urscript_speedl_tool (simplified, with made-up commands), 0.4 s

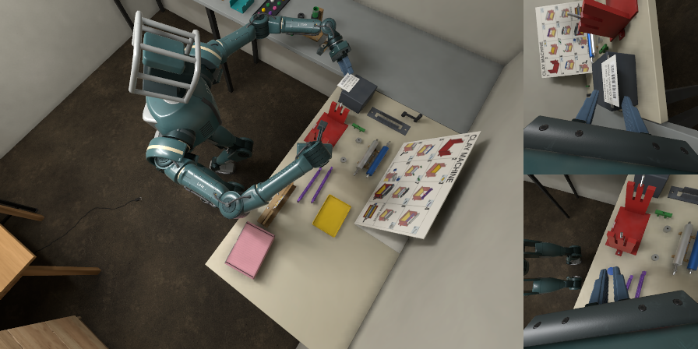R 126 913 422, 5 86 50, 100 -2 -6, 10. L 320 1011 826, 43 46 -78, -11 88 46, 42. Base. Camera 1949, -6 94 33, 100 6 0

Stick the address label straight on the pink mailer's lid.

right: speedl(in_tool([0.000, 0.000, 0.000, 0.00, 0.00, 0.00]), a=5)
right: rq_move(232)
left: speedl(in_tool([0.000, 0.000, 0.001, 0.00, 0.00, 0.00]), a=5)
left: rq_move(255)
set_base([0.000, 0.000, 0.000])
